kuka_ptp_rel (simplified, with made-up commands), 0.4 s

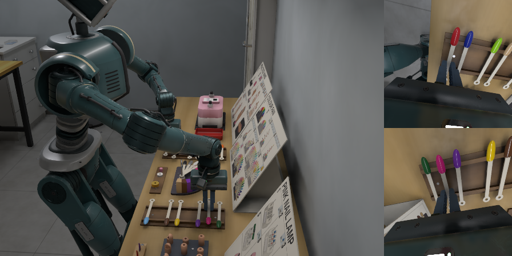R joints 82 39 -115 96 -101 61 -30, 442 -188 35, 1 0 -100, -100 -3 -1, 8. L joints 25 58 -66 133 44 -87 157, 253 207 35, 0 0 -100, 100 -4 0, 8. Torso joints 419. Base. Camera 486 -1242 781, -8 91 -41, 100 8 -1

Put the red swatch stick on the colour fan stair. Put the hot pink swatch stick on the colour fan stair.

R: PTP_REL {A1 4.07, A2 -6.86, A3 0.83, A4 5.45, A5 1.41, A6 4.05, A7 -25.63}
R: GRIP(0.0)
L: PTP_REL {A1 11.35, A2 2.93, A3 -0.71, A4 3.63, A5 10.80, A6 -3.09, A7 -32.09}
L: GRIP(0.0)
